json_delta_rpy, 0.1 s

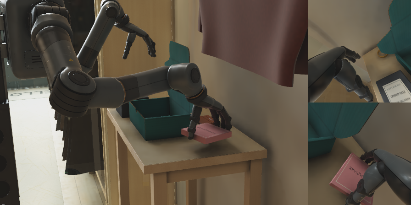R 498 -325 56, 0 3 -100, 96 28 0, 96, tips 18 -15 120, 29 108 122, 6 106 124, -18 106 121. L 468 191 224, 0 0 -100, -100 0 0, 96, tips 17 13 122, 29 -106 123, 6 -107 125, -18 -107 121. Base. Camera -123 -1494 511, 35 90 -26, 93 -37 -3

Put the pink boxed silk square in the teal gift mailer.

{"right": {"position": {"x": -14.0, "y": -0.4, "z": 4.7}, "rotation": {"roll": 1.0, "pitch": 0.3, "yaw": 4.3}, "grip": 0.95}}
